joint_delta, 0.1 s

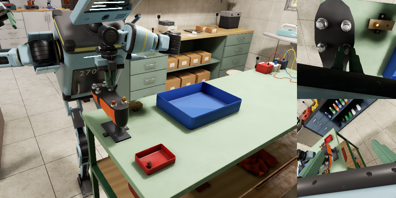R joints 150 114 -28 137 -53 100 60, 202 -403 1181, 86 8 -51, -16 -90 -40, 110. L joints 133 6 -78 100 -78 101 -90, 403 -45 975, 1 0 -100, 11 99 0, 13. Torso joints 321. Base. Camera 1220 -382 1354, -75 49 -45, 53 85 4

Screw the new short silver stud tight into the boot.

R503504495503500498498500 L483499511501491509223487 T502 B500500500
